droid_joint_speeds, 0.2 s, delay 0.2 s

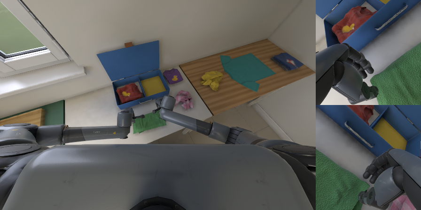R joints 18 28 -65 97 7 -61 51, 446 -20 58, -16 -7 -99, 92 36 -17, 28, tips 17 24 123, 26 69 125, 6 69 125, -15 68 121. L joints 22 59 -85 117 1 -69 111, 367 177 59, -16 -5 -99, -93 -34 17, 27, tips 17 -25 123, 26 -69 125, 6 -69 125, -15 -69 121. Torso joints 821. Base. Head 0 63. Camera 113 0 775, 46 0 -89, 0 -100 0

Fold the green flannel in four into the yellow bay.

[-0.44, 0.17, -0.02, 0.29, -0.65, 0.13, 0.33, 0.71, 0.000, 0.000, 0.000, 0.000, 0.000, 0.000, 0.000, 0.000, 0.000, 0.000, 0.000, 0.000, -0.19, 0.05, -0.15, 0.06, -0.62, 0.02, 0.08, 0.72, 0.000, 0.000, 0.000, 0.000, 0.000, 0.000, 0.000, 0.000, 0.000, 0.000, 0.000, 0.000, 0.000, 0.000, 0.000, 0.00, 0.00, 0.00]
